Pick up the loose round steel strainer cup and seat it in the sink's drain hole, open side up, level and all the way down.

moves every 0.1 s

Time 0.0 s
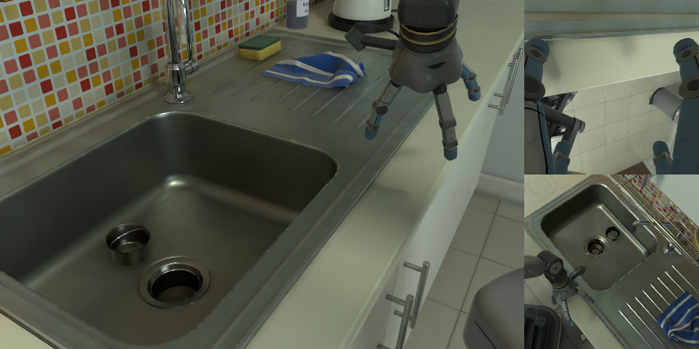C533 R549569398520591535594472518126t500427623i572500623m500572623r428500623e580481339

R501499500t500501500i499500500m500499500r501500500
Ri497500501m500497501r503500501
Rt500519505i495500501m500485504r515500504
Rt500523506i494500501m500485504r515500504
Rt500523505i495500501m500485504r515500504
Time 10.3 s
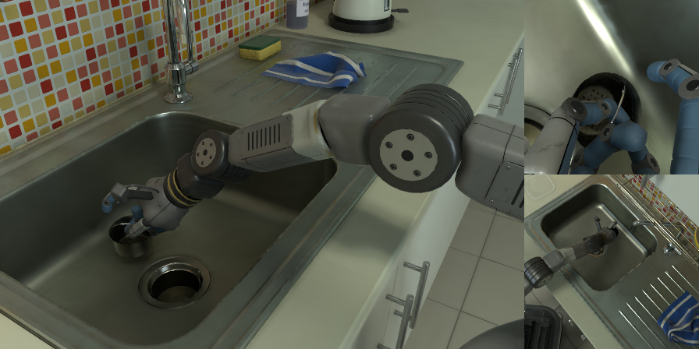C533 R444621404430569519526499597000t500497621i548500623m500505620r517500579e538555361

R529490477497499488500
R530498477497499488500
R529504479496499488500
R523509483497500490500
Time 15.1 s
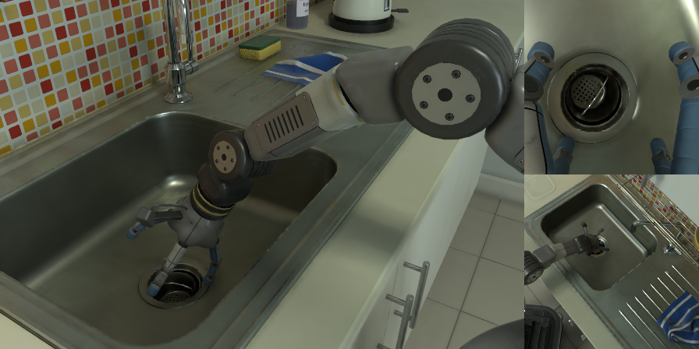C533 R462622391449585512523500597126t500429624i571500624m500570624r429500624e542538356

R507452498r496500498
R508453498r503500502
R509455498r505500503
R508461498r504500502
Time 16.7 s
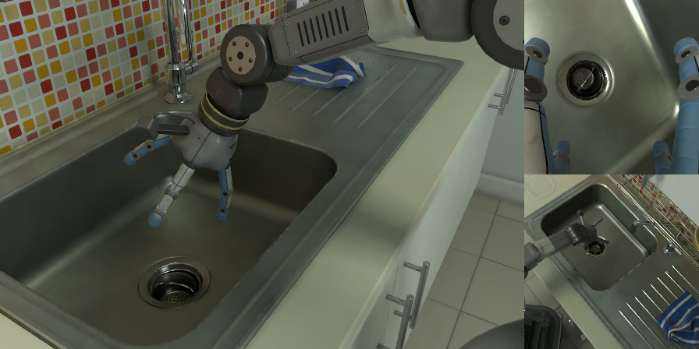C533 R467592389449585512523500597126t500427624i573500623m500573623r428500623e552522350

done
